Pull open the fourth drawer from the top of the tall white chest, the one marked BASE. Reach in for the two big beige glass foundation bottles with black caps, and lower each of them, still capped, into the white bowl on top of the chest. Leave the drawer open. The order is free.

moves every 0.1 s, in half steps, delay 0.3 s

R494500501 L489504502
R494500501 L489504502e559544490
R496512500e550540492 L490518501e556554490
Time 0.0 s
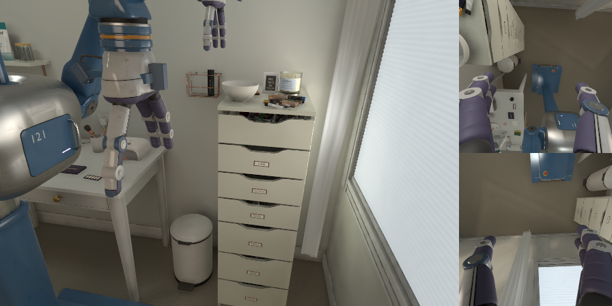C524 R467543339500600500517500599126t500425646i512574647m488574647e382479353 L487508450500600500483500401126t500575645i512426647m488426647e411484463

R497528501e550556492 L490534501e556570490
R497542501e550566492 L490548501e553578491
R496552502e549568493 L490558501e545572493
R494548501e548566492 L489554502e545572493
R494542501e548566492 L489546502e552576493
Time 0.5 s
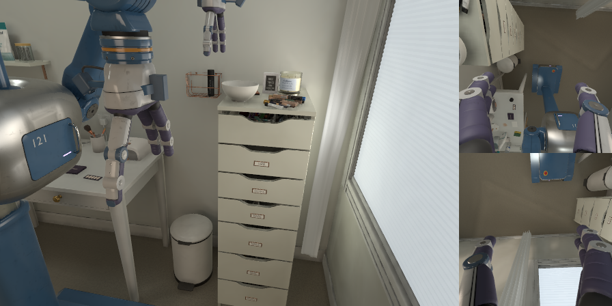C524 R467547339500600500517500599126t500425646i512574647m488574647e382482353 L487512450500600500483500401126t500575645i512426647m488426647e410486463

R494534501e548566492 L490540501e559580490
R496536500e548566492 L492540502e559580490
R496538500e548566492 L492542502e556580490
R496542500e548568492 L492546502e553578491
R494540501e548566492 L492544502e553578491
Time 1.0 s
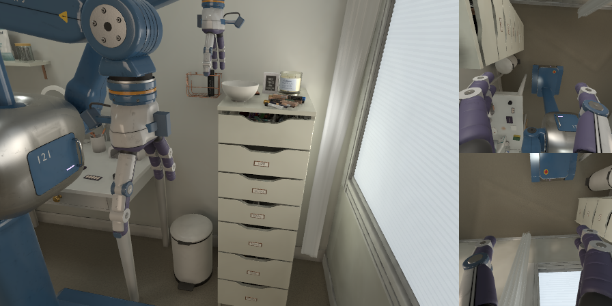C524 R467560339500600500517500599126t500425646i512574647m488574647e382495353 L487525450500600500483500401126t500575645i512426647m488426647e409499463

R494538501e548566492 L492542502e553578491
R496536502e546564494 L492540502e553576491
R497534501e546564494 L490538501e556578490
R496524500e545564493 L490528501e564584488
R496510500e545546493 Le563568490
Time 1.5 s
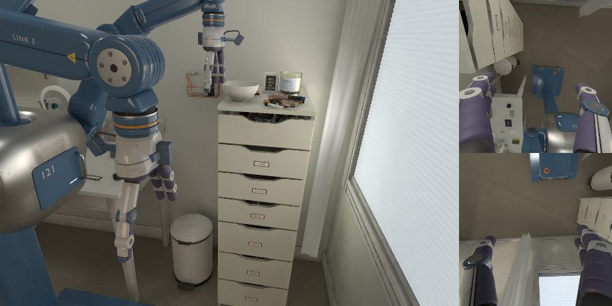C524 R467571339500600500517500599126t500425646i512574647m488574647e383505353 L487536450500600500483500401126t500575645i512426647m488426647e410509463

L492506502
hold
hold
hold
L502524501504500498500
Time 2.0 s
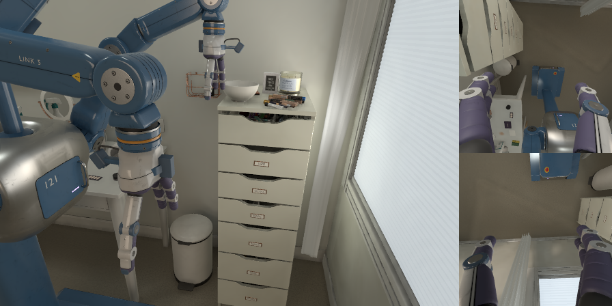C524 R468574339500600500517500599126t500425646i512574647m488574647e383510353 L487539450500600500483500401126t500575645i512426647m488426647e411516462

L513546501511500498500
L526570504518500495500
L533584507522500495500
L537596509525502494500
L537600512525504494500
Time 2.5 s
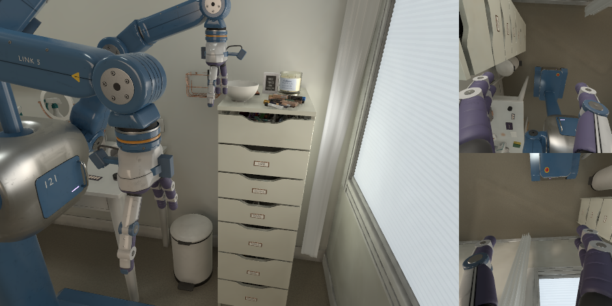C524 R467574339500600500517500599126t500425646i512574647m488574647e383510353 L491547450501600507483507402126t500575645i512426647m488426647e411515461

L536602514526504493500
R494498501 L535602512527504491500
L533602511525504490500
L532604513525504490500
L532604513525506490500
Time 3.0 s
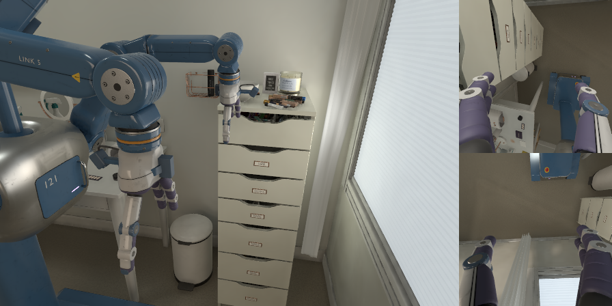C524 R468574339500600500517500599126t500425646i512574647m488574647e383510353 L501569453505596527482527405126t500575645i512426647m488426647e414518456

L530602512525506490500
L529604511525504490500
L526604512525504490500
L521606511525504487500
L518606509525506487500
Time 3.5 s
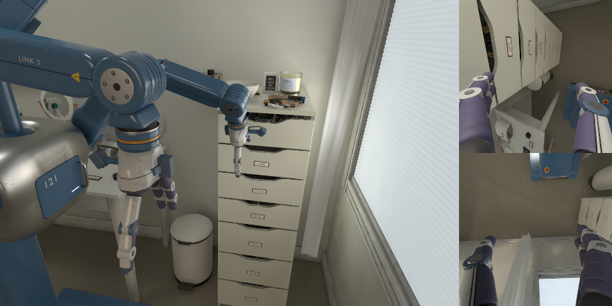C524 R467574339500600500517500599126t500425646i512574647m488574647e383510353 L511597457514587547481549415126t500575645i512426647m488426647e421525449

L516610508526506488500
L514610509526508488500
L511610509525508487500
L508608510525510487500
L505608510526510486500
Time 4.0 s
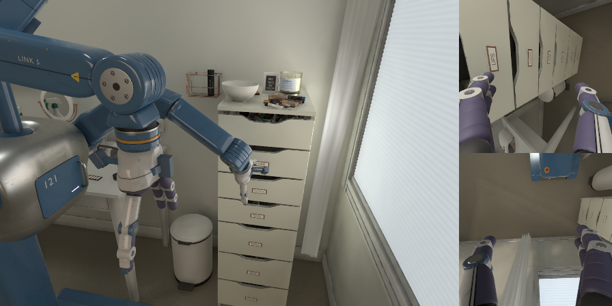C524 R467574339500600500517500599126t500425646i512574647m488574647e383510353 L518627460525570567484571431126t500575645i512426647m488426647e432543440

L504610512526512486500
L502610515526512486500
L499610521524514484500
L497604524521514485500
L493596526521514485500
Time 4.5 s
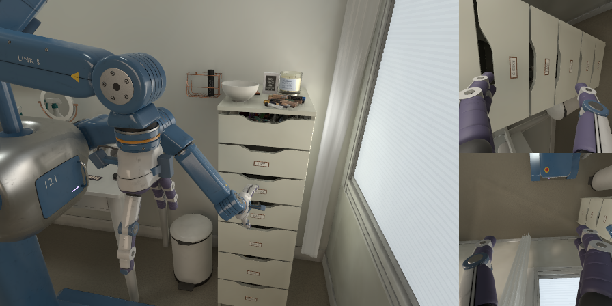C524 R467574339500600500517500599126t500425646i512574647m488574647e383510353 L521653462537553577487585448126t500575645i512426647m488426647e440562437

L487586527519512486500
L487570525515510488500
L487552520513508491500
L486536515510506492500
L489516510
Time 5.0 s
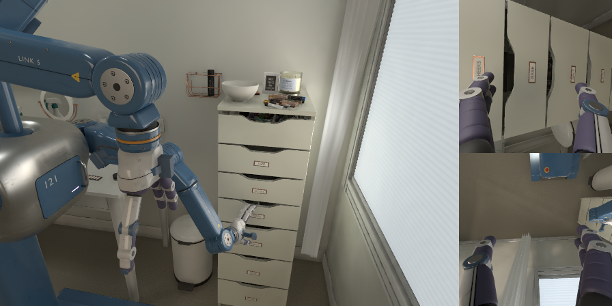C524 R467574339500600500517500599126t500425646i512574647m488574647e383510353 L522678468550533580494594466126t500575645i512426647m488426647e444590439

L492502505501502498500
hold
hold
hold
hold
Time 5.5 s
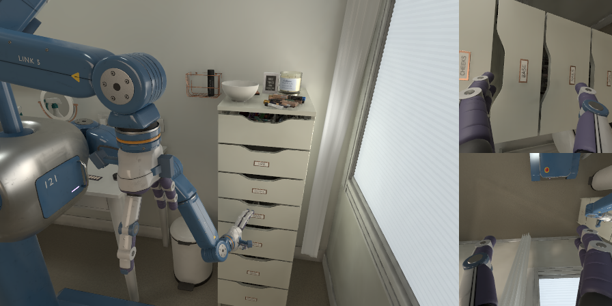C524 R467574339500600500517500599126t500425646i512574647m488574647e383510353 L521685471554526580497596471126t500575645i512426647m488426647e443602442

L493494500
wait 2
L492494502
hold
L493496503
L497498519499502502500
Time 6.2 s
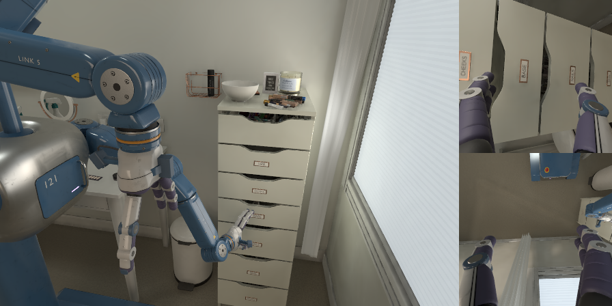C524 R467574339500600500517500599126t500425646i512574647m488574647e383510353 L521685471554526580496596471126t500575645i512426647m488426647e443602442

L499498539
L512496552502502501500
L522498559
L526496557503500499500
L523496550
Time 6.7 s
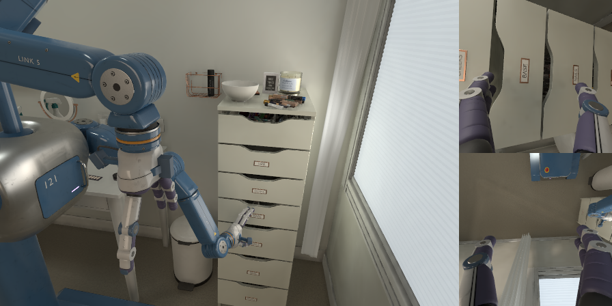C524 R467574339500600500517500599126t500425646i512574647m488574647e383510353 L521685476555527579495596471126t500575645i512426647m488426647e444600444

L518496540498500499500
L515496533494500501500
L511494524485502502500
L507494519479502503500
L505492515476500504500
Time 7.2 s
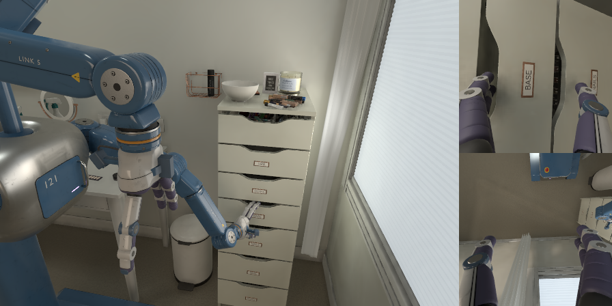C524 R467574339500600500517500599126t500425646i512574647m488574647e383510353 L530686488554527579495596471126t500575645i512426647m488426647e445605453

L500494514479500503500
L498494515485500502500
L493496512
L492494509497500501500
hold
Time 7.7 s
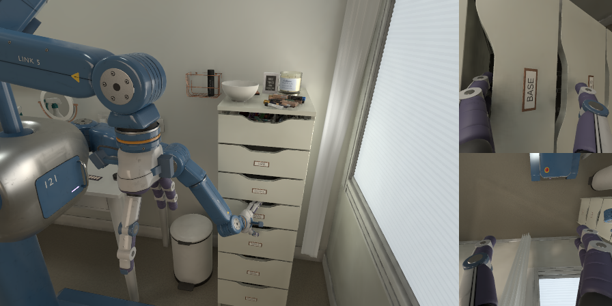C524 R467574339500600500517500599126t500425646i512574647m488574647e383510353 L533686492554542573492589455126t500575645i512426647m488426647e448597457

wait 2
Li500505500m500505500
hold
Li500506500m500506500
Li500508500m500508500
Li500508500m500509500
Li500509500m500509500
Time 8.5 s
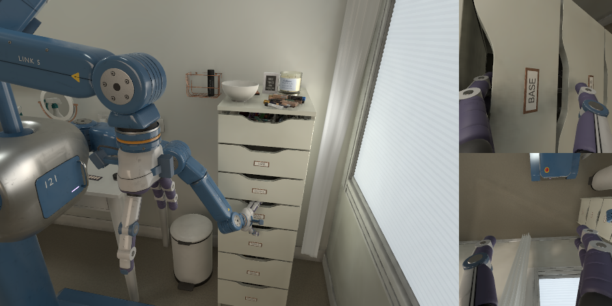C524 R467574339500600500517500599126t500425646i512574647m488574647e383510353 L533686493554543572492588454126t500575645i512431647m488431647e448596458

Li500508500m500511500
Li500507500m500513500
Li500510499m500514500
Li500510499m500515500
Li500510499m500513500
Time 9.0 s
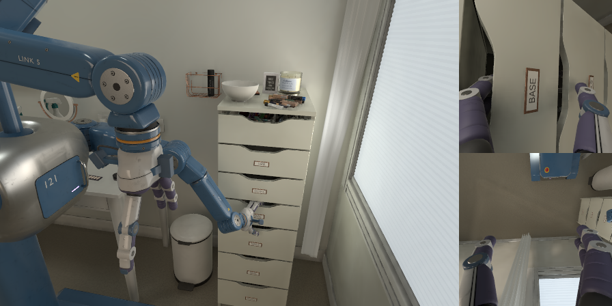C524 R467574339500600500517500599126t500425646i512574647m488574647e383510353 L533686493554543572492588454115t500575646i512442647m488443646e448596458

Li500506500m500509501
L489502498i500502502m500503503
L489504495i500497503m500499503
L490506494
L489506491
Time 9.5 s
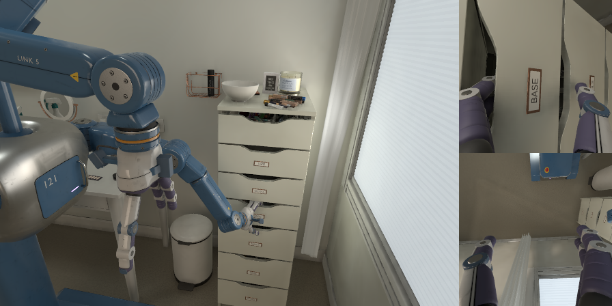C524 R467574339500600500517500599126t500425646i512574647m488574647e383510353 L533685493554543572492588453107t500575646i512450645m488451646e448595458

L489504488
L489504488
L488504485
L487504483i500505499m500506499
L487506483i500506498m500508499
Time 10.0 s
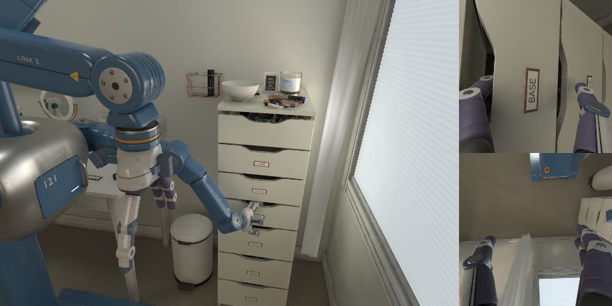C524 R467574339500600500517500599126t500425646i512574647m488574647e383510353 L533686492554544572492588453116t500575646i512442647m488442647e448596458

L487506483m500510499
L487504483i500511499m500515500
L487504480i500515501m500520501
L487504480i500517502m500520502
L487506480
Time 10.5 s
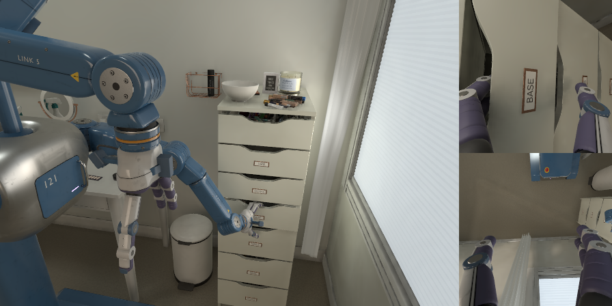C524 R467574339500600500517500599126t500425646i512574647m488574647e383510353 L533686490554544572492588452116t500575645i512442645m488441645e448596457

L486508481
L485508479493498503500
L485504472488498504500
L483500463482498505500
L481496455477496507500
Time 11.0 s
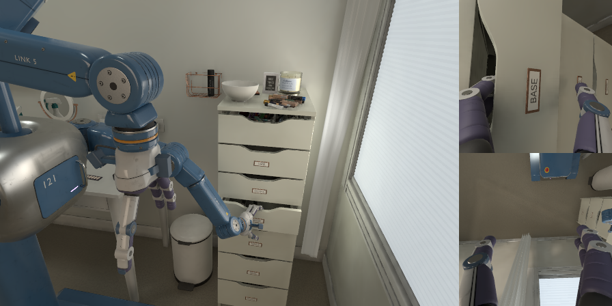C524 R467574338500600500517500599126t500425646i512574647m488574647e383510353 L532685485554543572492588453108t500575645i512450646m488450645e447596454

L481494448474496507500
L478492437474496507500
L476490426473494509500
L474488417470494510500i500489500m500487500
L473484405466494512500i500483499m500481499
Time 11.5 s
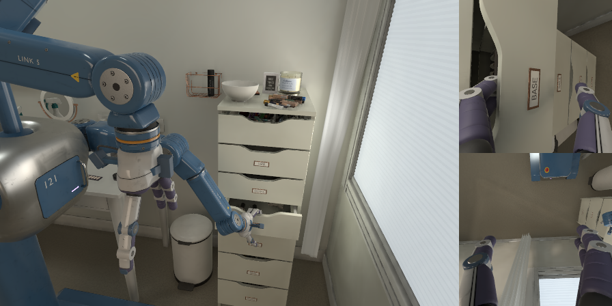C524 R467574339500600500517500599126t500425646i512574647m488574647e383510353 L529684472549560563488576436104t500575646i512454646m488455646e447585449

L473480400464494513500i500480498m500478497
L477476402463494514500i500485497m500483496
L477476402463496514500i500498500m500494499
L477476405465496514500i500507502m500505502
L479476406464496515500
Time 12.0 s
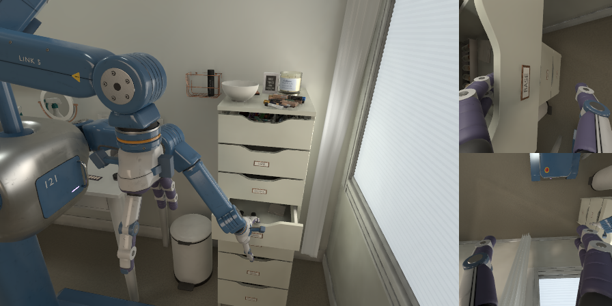C524 R467574339500600500517500599126t500425646i512574647m488574647e383510353 L524681452539579547486555418124t500575646i512433645m488435645e445576442

L477476412464498515500
L479480421467498515500
L482484434473498513500
L483486444476498511500
L485488457481500507500
